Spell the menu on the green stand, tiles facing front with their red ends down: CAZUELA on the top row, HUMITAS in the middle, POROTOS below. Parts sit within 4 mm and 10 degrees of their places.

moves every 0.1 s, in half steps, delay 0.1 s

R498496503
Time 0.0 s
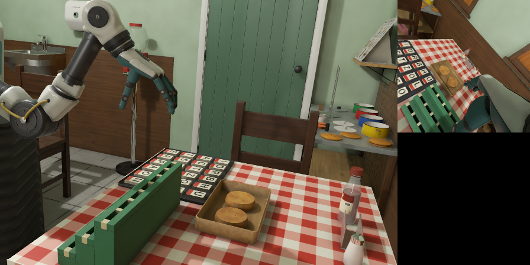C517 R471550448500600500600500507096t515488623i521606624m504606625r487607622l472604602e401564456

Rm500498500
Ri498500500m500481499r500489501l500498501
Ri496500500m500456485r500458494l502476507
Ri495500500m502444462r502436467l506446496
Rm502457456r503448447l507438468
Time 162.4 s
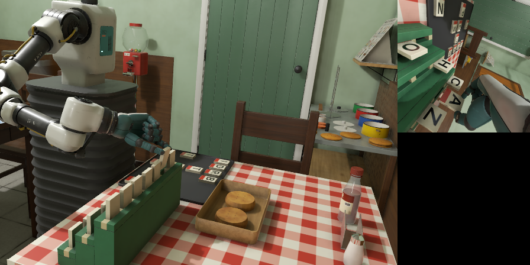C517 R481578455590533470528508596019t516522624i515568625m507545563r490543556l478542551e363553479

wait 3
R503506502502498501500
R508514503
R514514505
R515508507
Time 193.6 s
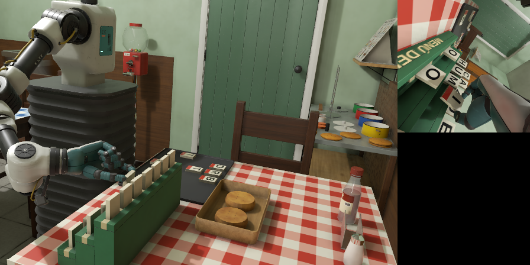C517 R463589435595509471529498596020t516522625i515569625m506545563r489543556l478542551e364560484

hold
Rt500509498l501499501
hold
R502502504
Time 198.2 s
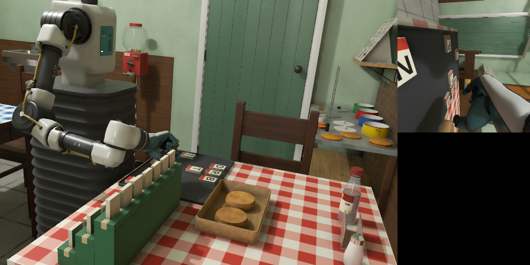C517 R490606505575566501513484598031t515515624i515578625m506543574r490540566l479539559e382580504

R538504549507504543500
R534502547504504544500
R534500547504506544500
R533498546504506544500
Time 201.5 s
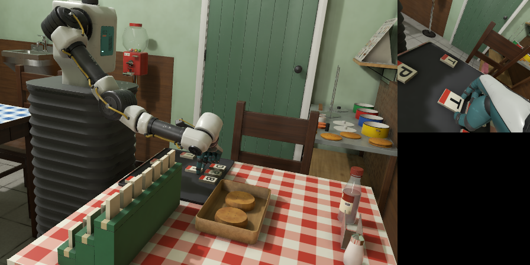C517 R509620530485599507532498595019t515521624i516567625m507543570r490540563l479539556e437567520

R482448471499498489500t501511498i500492498m500500497l500500498
R468444450498496483500t501508498i500493498m500500497r500500497l500500498
R454436432497494478500m500500497l500501498
R445436421498494473500t501510498i501489497m500500497r500501497
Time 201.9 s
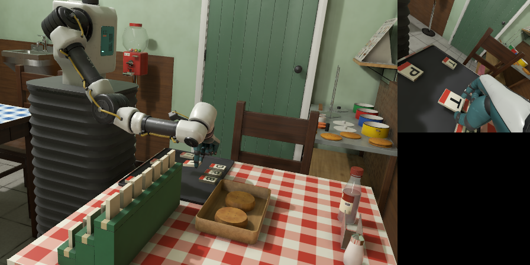C517 R504610521496600506530496595019t515521624i515568625m507543567r490540560l479539553e429570515

R437438418498494470500t501512498i502488497m500500497l500501498
R434442416498494470500t501514498i502487497m500501498r500501498
R434444416498494470500t501516497i502485496m500501498r500501498l500501499
R432446414497494468500t501517496i502483495m500501499l500501499
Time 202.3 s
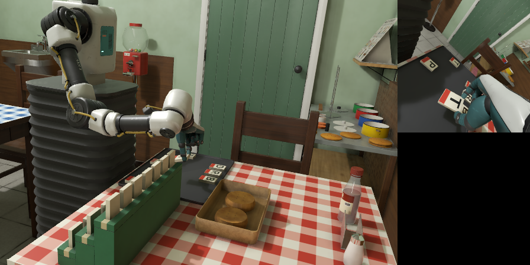C517 R493599505516599504525492597019t515522624i515568625m507544564r490541557l479541552e413572502

R429446415497494468500t501518496i502482495r500501499
R429446415496494469500r499502499
R431448413496494469500
R433456410495494468500
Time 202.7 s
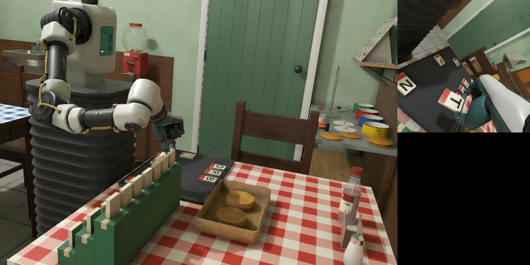C517 R480589488536593503519489598019t515522624i515567625m507545563r490543556l478541551e393566487

R434466406493496467500
R439480399493498467500
R440492395493500464500
R443502395491500463500
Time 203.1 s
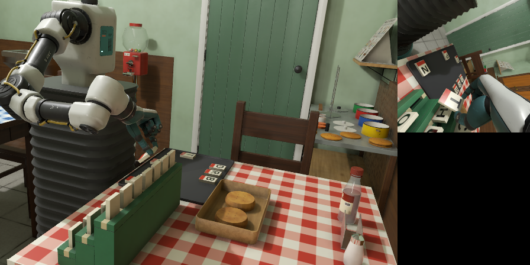C517 R469584469556583501514489598019t515522624i515567625m507545563r490543556l478541551e374553477

R445508394488502463500
R447510398485506463500
R449512402484508462500
R453510410482510461500
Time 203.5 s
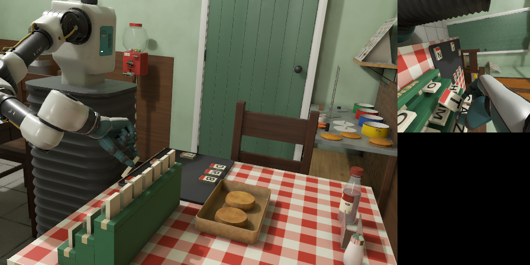C517 R460586448575566493515494599019t515522624i515567625m507545563r490543556l478541551e363544474

R460506418481512462500
R470502428480512467500
R478496437480514474500
R488492453480512480500
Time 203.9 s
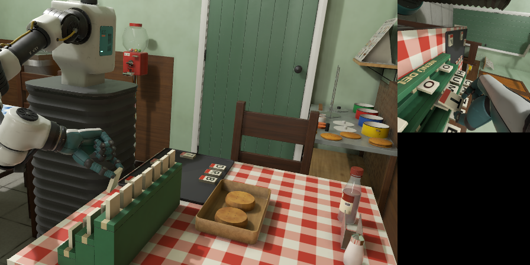C517 R454586432586546480522501598019t515522624i515567625m507545563r490543556l478541551e360544475

R498488463483512487500t501515497i503485496
R507492475487508490500t501510498i502490498
R516500482492506494500t500508498i501492498
R523510490
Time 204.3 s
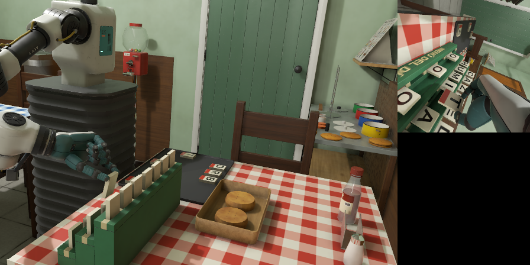C517 R455585425588537471528508596020t515522624i515568625m507545563r490543556l478541551e361545475

R528520494t500508499
R525520497
hold
R505500504
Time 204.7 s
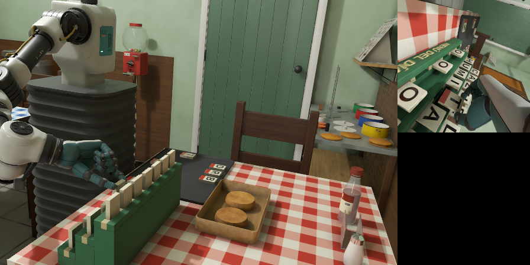C517 R459589424588537471528509596020t515521625i515567625m507545563r490543556l478541551e368552477

hold
hold
hold
hold
R502504504502500504500
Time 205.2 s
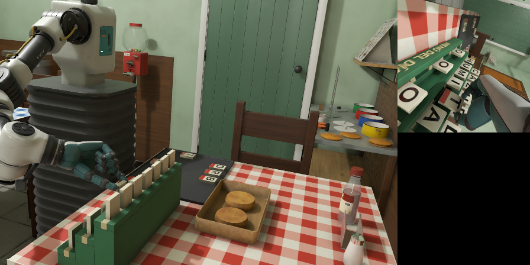C517 R459589424588537470528509596020t515521625i515567625m507545563r490543556l478541551e368552477

R505510504502502507500
R512512504
R515506507
R506504505503502490500
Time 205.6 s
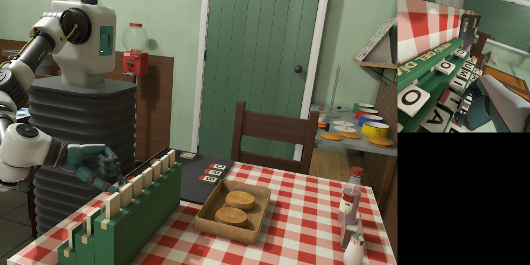C517 R461592424587540470529508595020t515521625i515567625m507545563r490543556l478541551e371553478

R492502504505502481500
R475504506502502471500
R469504511495500468500
R470504509493500477500
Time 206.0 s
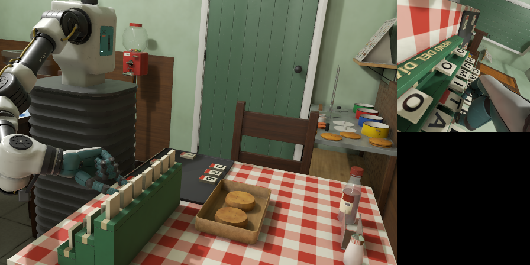C517 R458593425592526470531503595020t514521625i515567625m507545563r490543556l478541551e369557480

R481502505495500486500t501509498r500500501l500500501
R495508504
R503516502
Rm500500501
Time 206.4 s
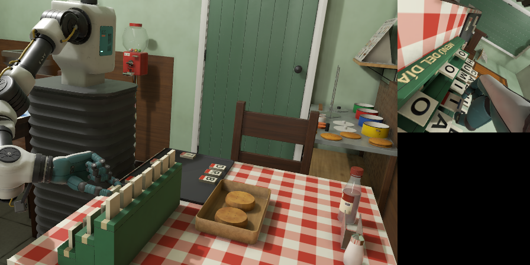C517 R456595425593519469531502595020t515521624i515568625m507545563r490543557l478541552e370559482

R503502502
hold
R499496504
hold
hold
